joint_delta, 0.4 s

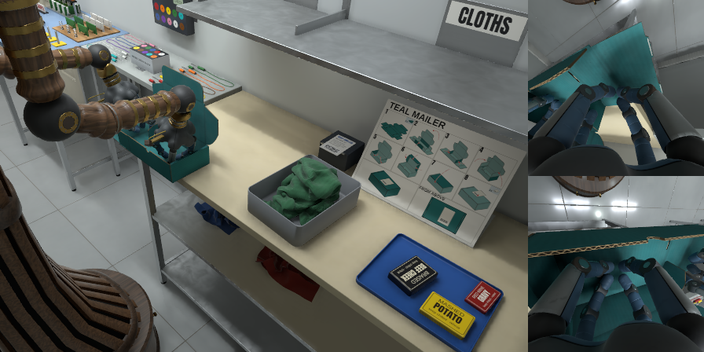R joints -27 -6 15 84 23 -72 -40, 482 -70 886, 4 37 -93, 69 66 30, 19, tips 0 -19 178, 20 0 179, 0 20 179, -20 0 179. L joints 1 -10 0 90 21 -69 -79, 497 157 897, 20 -33 -92, -27 89 -37, 63, tips 0 15 179, 15 0 179, 3 -67 179, -15 0 179. Torso joints 744. Base. Camera -185 -1101 1733, 59 53 -61, 69 -72 4

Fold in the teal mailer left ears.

R500501500489502509495512t500488506i500500500m500500500r500500500 L479483407532370531777508i500500499m491492498r500500500 B500500500
